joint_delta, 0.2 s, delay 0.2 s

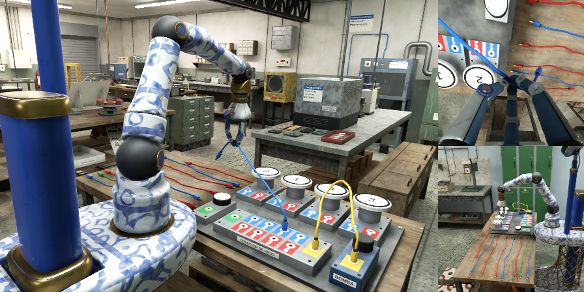R joints -29 24 -30 93 17 65 -76, 530 63 1074, 2 6 -100, 34 94 6, 0, tips 0 -6 149, 8 1 149, -3 4 149. Torso joints 570. Base. Camera -373 -605 1363, 74 62 -26, 64 -76 3

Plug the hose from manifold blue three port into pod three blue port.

R477534538603524365511506t500514492i482494490m515490490 B500500500
